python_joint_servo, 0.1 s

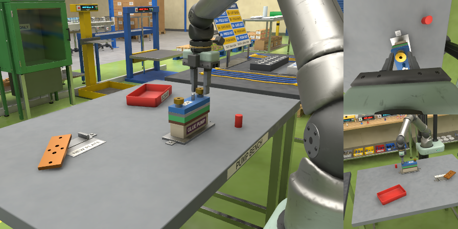R joints 53 39 21 79 -14 65 -112, 498 -389 126, 0 0 -100, -99 16 0, 37. Torso joints 498. Base. Camera 6 487 383, 54 -78 -32, -83 -56 -1
arm.servo_j([0.933, 0.686, 0.363, 1.374, -0.248, 1.129, -1.951])
arm.gripper.move(0.037)
torso.move(0.498)
base.move(0.000, 0.000, 0.000)

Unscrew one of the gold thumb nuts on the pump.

arm.servo_j([0.862, 0.670, 0.247, 1.376, -0.166, 1.116, -1.507])
